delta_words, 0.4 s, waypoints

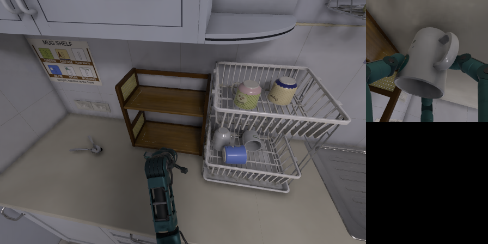R -118 627 436, -40 81 44, -75 -1 -66, 63, tips 0 -43 152, 32 18 151, -34 20 151. Base. Head -1 41. Camera 725, 0 66 75, 100 0 0

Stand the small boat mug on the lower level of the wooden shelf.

R right 15 up 22 away 108 tipnear 4 cw 27 tipright 1 close 15t500532489i469480483m533479484 B500500500
